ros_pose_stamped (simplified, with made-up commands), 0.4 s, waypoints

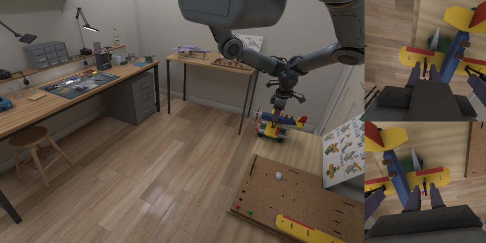R 403 -1 980, 0 0 -100, -85 -53 0, 26. L 522 72 969, 0 -1 -100, -85 -53 0, 26. Base. Camera -459 -547 1534, 41 73 -55, 87 -49 1
right_pose: {position: {x: 0.4030, y: -0.0006, z: 0.9796}, orientation: {x: -0.876, y: 0.483, z: 0.001, w: 0.001}}
right_gripper: {position: 0.0259}
left_pose: {position: {x: 0.5225, y: 0.0720, z: 0.9692}, orientation: {x: 0.876, y: -0.483, z: 0.004, w: 0.004}}
left_gripper: {position: 0.0258}
base: {forward: 0.0000, left: 0.0000, turn_left: 0.000}

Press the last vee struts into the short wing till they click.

right_pose: {position: {x: 0.3884, y: -0.0268, z: 1.0096}, orientation: {x: -0.875, y: 0.484, z: -0.002, w: 0.000}}
left_pose: {position: {x: 0.5176, y: 0.0632, z: 1.0092}, orientation: {x: 0.875, y: -0.485, z: 0.004, w: 0.002}}
